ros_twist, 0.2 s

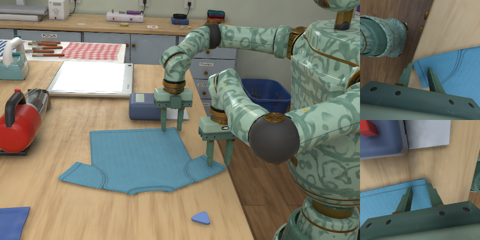R 507 -140 900, 0 0 -100, -99 -12 0, 38. L 399 78 901, -1 0 -100, 99 12 -1, 38. Base. Camera 634 1032 1433, -12 -91 -40, -99 10 6

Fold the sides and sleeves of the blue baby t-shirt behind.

right_twist: {linear: {x: -0.005, y: -0.005, z: -0.023}, angular: {x: 0.00, y: 0.00, z: 0.00}}
right_gripper: {position: 0.038}
left_twist: {linear: {x: -0.003, y: -0.002, z: -0.015}, angular: {x: 0.00, y: 0.00, z: 0.00}}
left_gripper: {position: 0.038}
cmd_vel: {linear: {x: 0.000, y: 0.000}, angular: {z: 0.00}}
